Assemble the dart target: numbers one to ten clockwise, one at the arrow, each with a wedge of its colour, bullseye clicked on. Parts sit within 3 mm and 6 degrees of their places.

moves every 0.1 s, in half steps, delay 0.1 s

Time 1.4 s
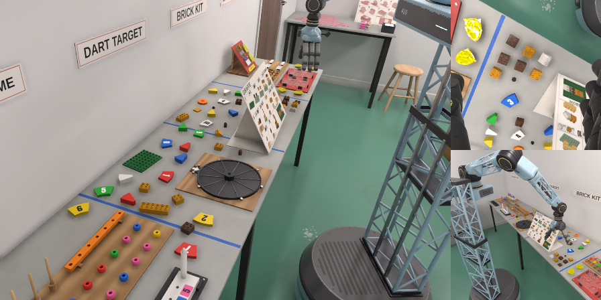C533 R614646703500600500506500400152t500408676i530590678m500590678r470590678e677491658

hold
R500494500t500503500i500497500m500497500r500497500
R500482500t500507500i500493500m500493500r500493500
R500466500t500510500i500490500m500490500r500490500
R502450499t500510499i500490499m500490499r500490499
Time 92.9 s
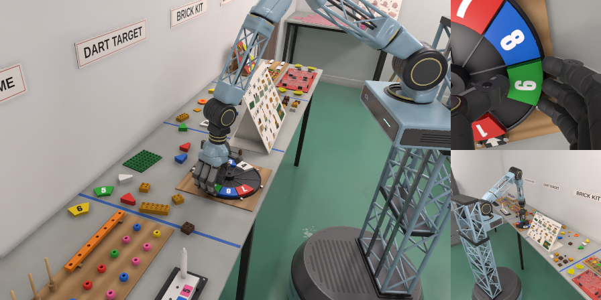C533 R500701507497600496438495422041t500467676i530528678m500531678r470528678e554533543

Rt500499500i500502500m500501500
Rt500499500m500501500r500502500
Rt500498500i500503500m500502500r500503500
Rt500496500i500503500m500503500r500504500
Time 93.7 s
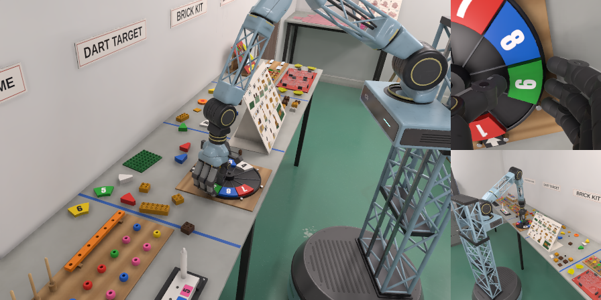C533 R500700507497600496438495422048t500463676i530534678m500535678r470534678e554533543

R500480500t500496500i500505500m500504500r500505500
R499462508500504500500i500504500
R495450524502510499500t500497500
R489452555502522499500
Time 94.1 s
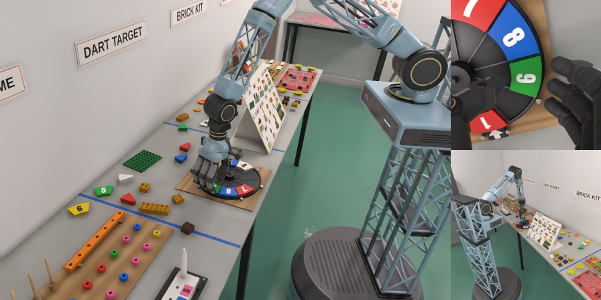C533 R500695508497600496437495423055t500460676i530538678m500538678r470538678e555531544

R483464589502536499500
R480480614500548500500
R475490625499552498500
R476498627500552497500
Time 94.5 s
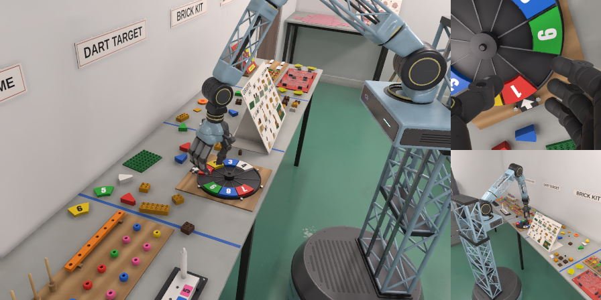C533 R496689527496600498418496442056t500459676i530539678m500538678r470539678e560525551

R477500628502552499500
R482500627502550499500e507508554
R483498629502548499500e508510558
R486500629502546499500
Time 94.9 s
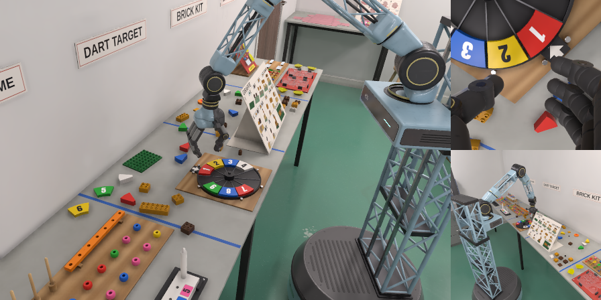C533 R492688553497600499403497475056t500459676i530539678m500538678r470539678e561526562

R487500628500544500500
R493500626500542500500
R494498631500540500500
R496500630502538499500
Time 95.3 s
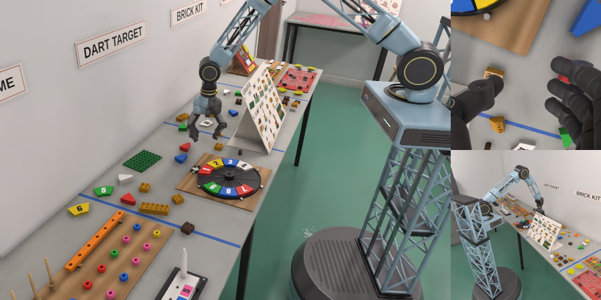C533 R490689579498600500400498505056t500459676i530539678m500538678r470539678e563528574

R499500630502538499500
R497500628500538500500
R499500630500536500500
R497504628500536500500
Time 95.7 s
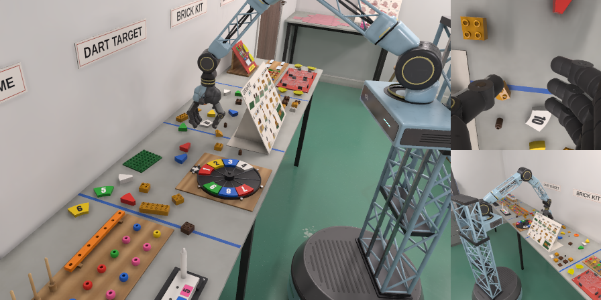C533 R490688605498600501405498532056t500459676i530539678m500538678r470539678e565532585

R498506626500536500500e509538556
R500516612502532499500e507542550
R501526593500526500500
R500532557500516500500
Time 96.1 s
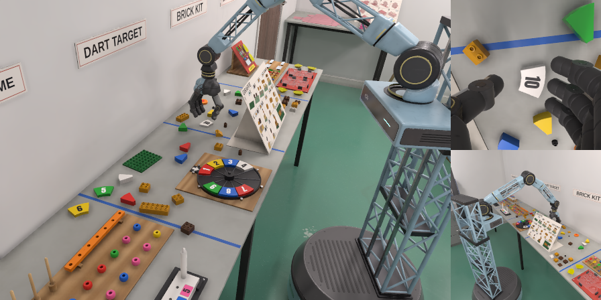C533 R490691629500600501415499553056t500459676i530539678m500538678r470539678e567540596

R499530526501508502500
R498520501
R499510496
hold
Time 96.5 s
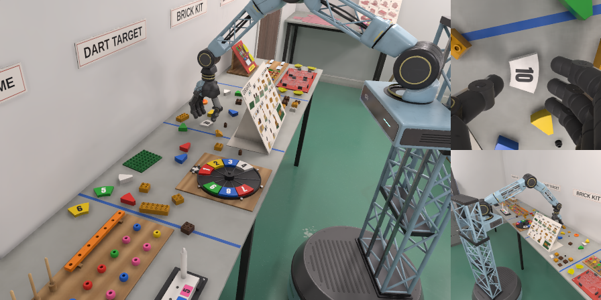C533 R490696635499600501419499558056t500459676i530539678m500538678r470539678e566546600

hold
hold
R500508500
R501520502500498500500
R502532503
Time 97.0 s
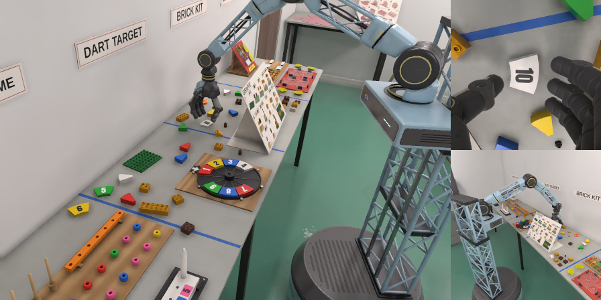C533 R490696635499600501418499558056t500459676i530539678m500538678r470539678e566547600

R501536502
R502530499
R502520499
R500508500
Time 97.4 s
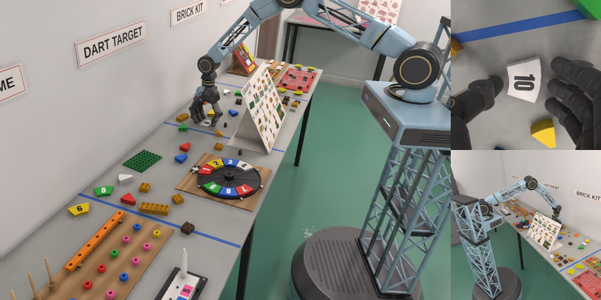C533 R490703635499600501418499557056t500459676i530539678m500538678r470539678e565552601

Rm500501500
Rt500504500i500496500m500496500r500497500
Rt500507500i500493500m500493500r500493500
Rt500511500i500490500m500489500r500490500
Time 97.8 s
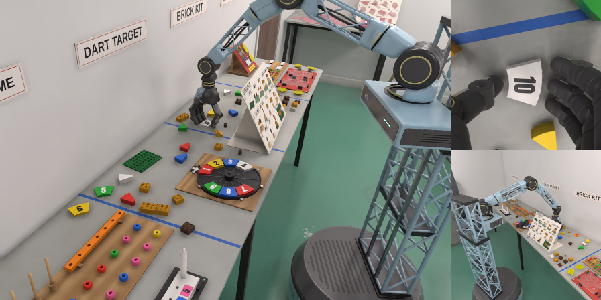C533 R490704635499600501418499557054t500460676i530537678m500537678r470538678e564552601

Rt500508500i500494500m500494500r500493500
Rt500504499i500498500m500498500r500499500
Rt500506498i500498499m500498499r500499499
hold
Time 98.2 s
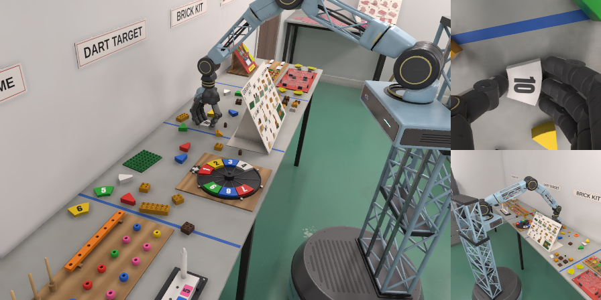C533 R490704635499600501418499557042t500466676i530530678m500530678r470531678e564552601

Ri500498499m500497499r500498499
Rr500499500
Ri500499500
Rt500504500
hold
R500492503
R500478500
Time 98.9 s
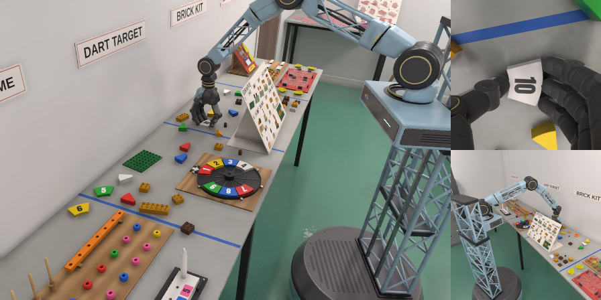C533 R490704635499600501418499557040t500467675i530528677m500531678r470529677e564552601

R500456497
R501442487500498500500i500499500m500495499r500499500
R502442459500490500500
R501450427500484500500
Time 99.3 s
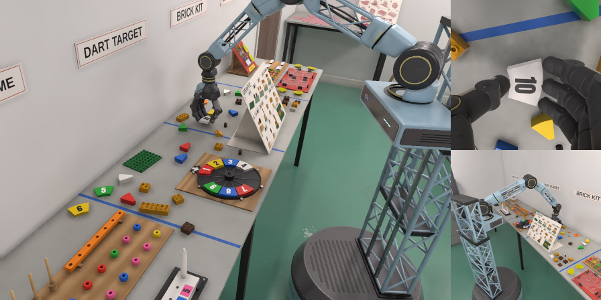C533 R490697634499600501418499557040t500467676i530528677m500531678r470529677e566546599

R502464397502478499500
R502478384503476500500
R503492376501474502500
R503496376498474501500
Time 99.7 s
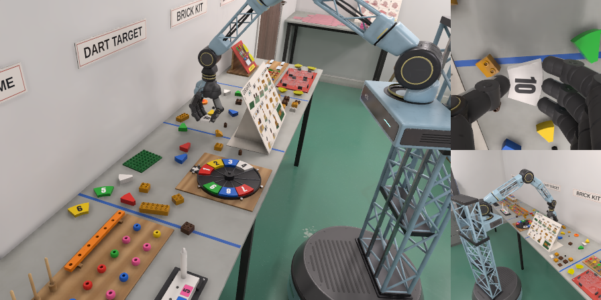C533 R490689616498600502411498545040t500467676i530528677m500531678r470528677e566535590

R503498376498474501500
R503500376500474500500
R505500375500472500500e489480444
R504500373500472500500e490484445
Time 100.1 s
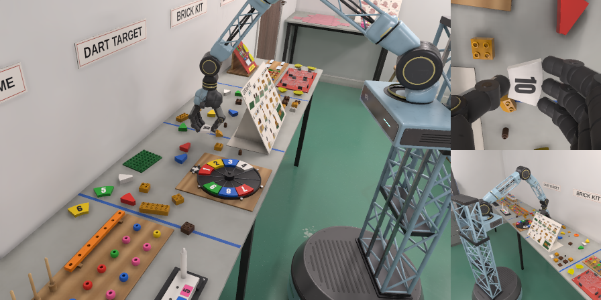C533 R491689591497600501404496528040t500467676i530528677m500531678r470528677e564529578

R503502376498474501500
R502500374498474501500
R503500376500472503500
R505500375501472502500
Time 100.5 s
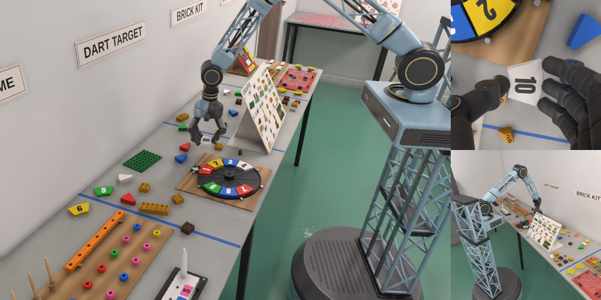C533 R491689565496600501400496509040t500467676i530528677m500531678r470528677e562526566

R505500375500474500500
R505502375498474501500
R505506378498474501500
R502512384500474503500
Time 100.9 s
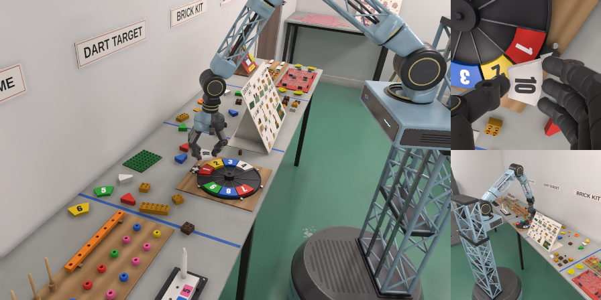C533 R492689540495600500401495490040t500467676i530528677m500531678r470528677e560525552

R501526407500480503500
R503538436498486501500
R502536469
R499524488
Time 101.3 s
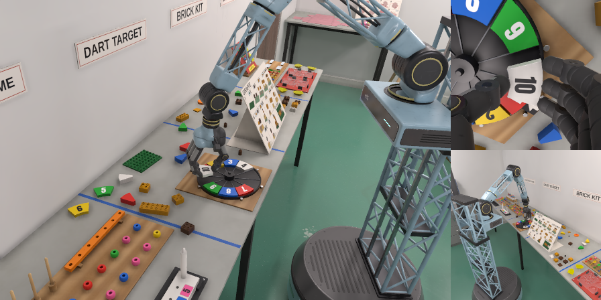C533 R492694520494600499403494475040t500467676i530528677m500531678r470528677e557528541

R502512499
R501504502
hold
hold
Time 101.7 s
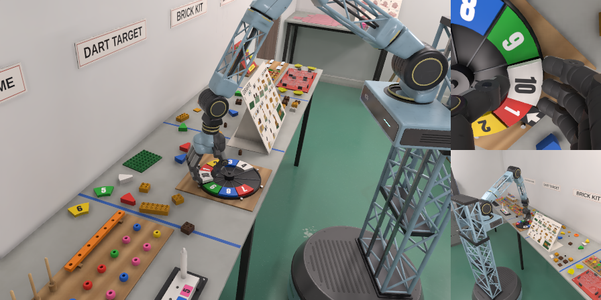C533 R492697519494600498403493475040t500467676i530528677m500531678r470528677e555530540

hold
R498502501502500499500
R497504502502498496500
R497508502
R498510501
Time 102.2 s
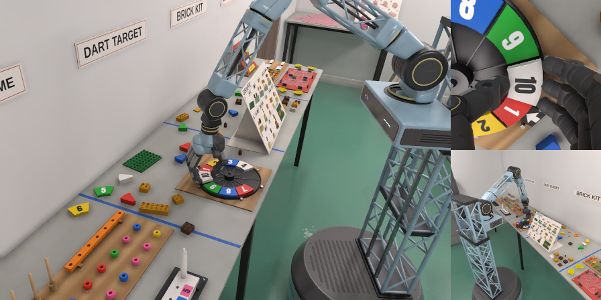C533 R492698519495600499404495474040t500467676i530528677m500531678r470528677e555531539

R500512500
R502510499
R500508500
R501504502
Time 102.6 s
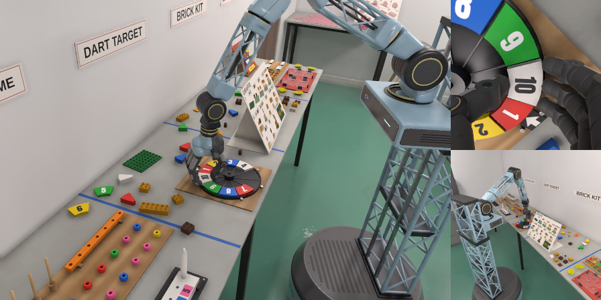C533 R492700519495600499404495474040t500467676i530528677m500531678r470528677e554533539

R500502500
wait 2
Rt500503499i500499500m500497500
Rt500501500m500499500
Rt500499500i500501500m500501500r500501500
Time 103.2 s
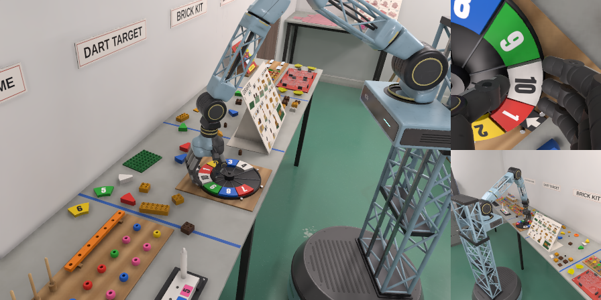C533 R492700519495600499404495474040t500467676i530528677m500531678r470528677e553534539

hold
Rt500499500i500502500m500501500r500502500
R500498500t500498500i500502500m500501500r500502500
Rt500496500i500505500m500504500r500504500
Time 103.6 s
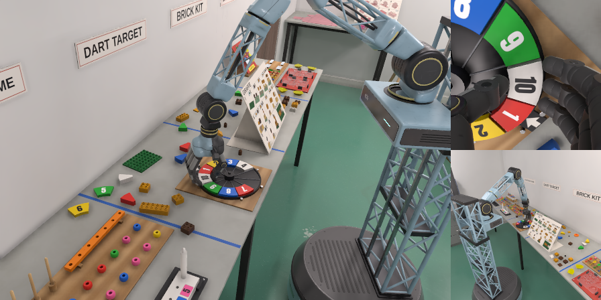C533 R492700519495600499404495474043t500466676i530528677m500532678r470529677e553534539

Rm500503500
Ri500504501r500504501
Ri500503501
R500498500t500498500i500503501m500502500r500503501
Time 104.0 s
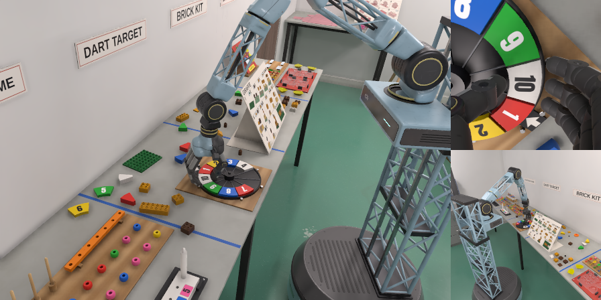C533 R492700519495600499404495474049t500463676i530534678m500535678r470534678e554533539

R500488500t500497500i500504500m500503500r500504500e505492506
R500474500e509482508
R501458502e516470508
R500452500e519466506
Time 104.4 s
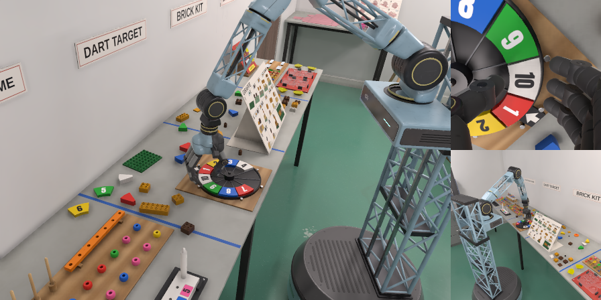C533 R492697519495600499404495474054t500460676i530537678m500538678r470537678e554532540

R500456500i500501500r500501500e519470506
R500468500e514480505
Re507490502
R500496500
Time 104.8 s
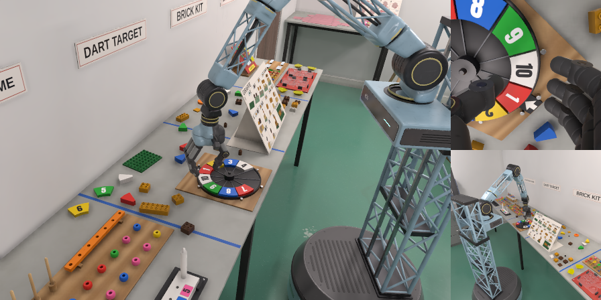C533 R492689519495600499404495474055t500460676i530538678m500538678r470538678e558526541

hold
R500500500
hold
R502494503t500498500i500501500m500502500r500501500
R506484508502502499500
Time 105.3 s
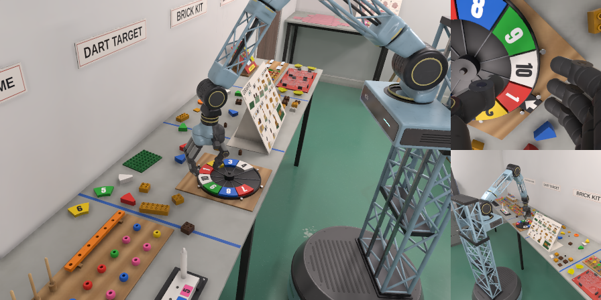C533 R492689519495600499404495474055t500460676i530538678m500538678r470538678e558525541

R513468515
R519452523502504499500
R525438531500506497500
R532428536500506497500
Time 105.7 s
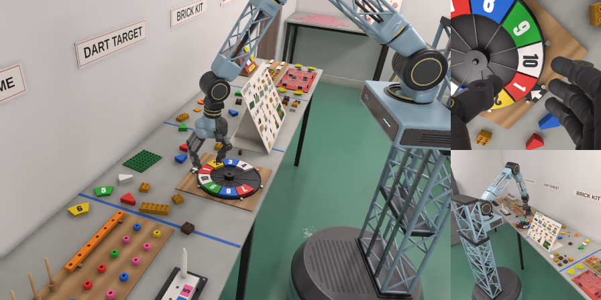C533 R495682523496600500403496476058t500459676i530539678m500540678r470539678e562520542

R533424538500506497500
R532424541500506497500
R531424539499506496500e552448534
R531424539499508496500e554450533
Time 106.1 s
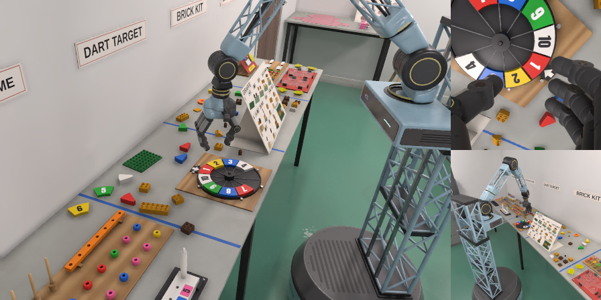C533 R501666531497600500402497480058t500458676i530539678m500540678r470539678e572508547

R532428536499508496500
R529434533500506497500
R521448525500504497500
R514462519
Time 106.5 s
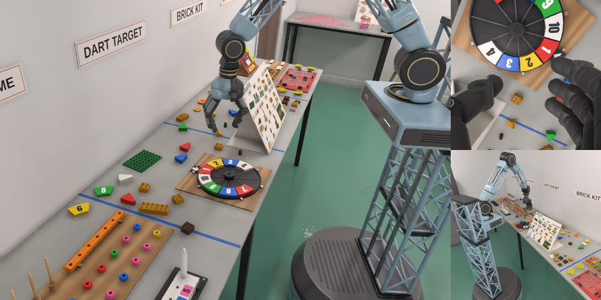C533 R508652538499600500401499485058t500458676i530539678m500540678r470539678e583498552

R508480511500502497500
hold
hold
R500500500
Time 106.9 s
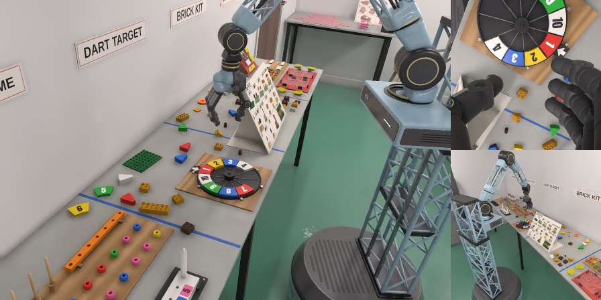C533 R509649539500600500401500486058t500458676i530539678m500540678r470539678e587495553

hold
B500500501
B500500505
B500500513
B500500522
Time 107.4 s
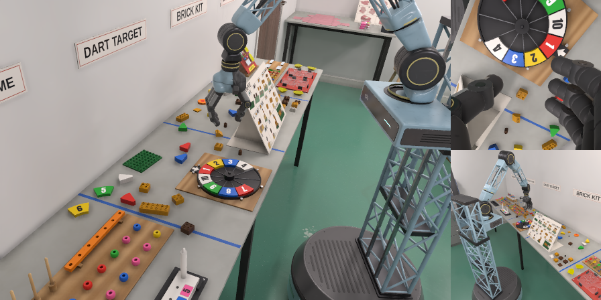C533 R509649538500600500401500485058t500458676i530539678m500540678r470539678e587495553

R500500497 B500500530
B500500538
R500500497 B500500546
B500500553
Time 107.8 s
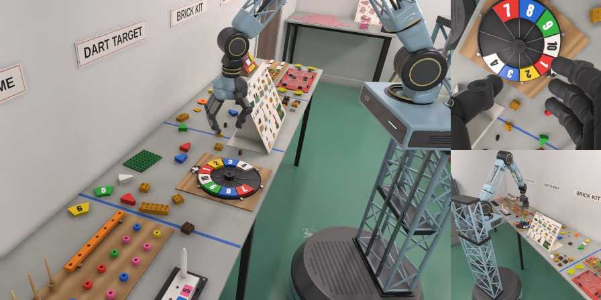C533 R510649523500600500403500476058t500458676i530539678m500540678r470539678e586495546

B500500559
B500500565
R502500499500498500500 B499500571
R500500497 B499500575
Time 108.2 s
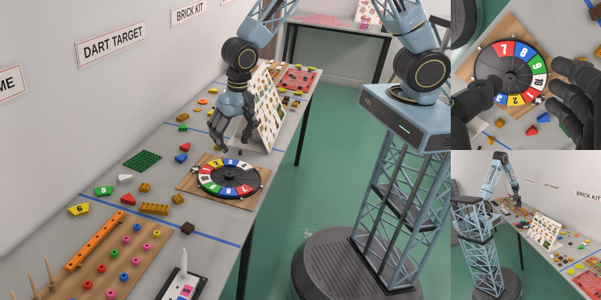C533 R514649494500600500408500460058t500458676i530539678m500540678r470539678e585495530

B499500579
B500500582
B500500583
B500500584
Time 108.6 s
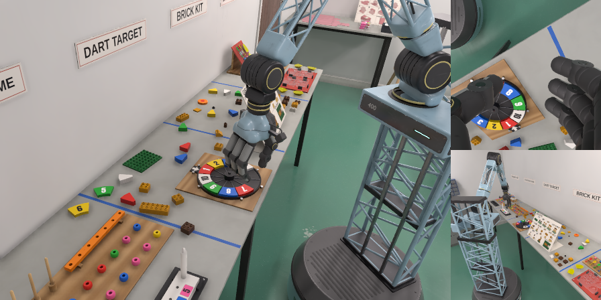C533 R528649458500600500420500440058t500458676i530539678m500540678r470539678e589495510

B499500584
B499500584
B499500582
B500500579
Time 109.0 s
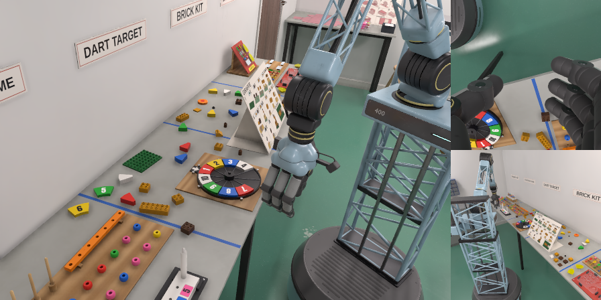C533 R550649425500600500436500423058t500458676i530539678m500540678r470539678e597495489

B500500575
B499500571
B499500567
B499501561
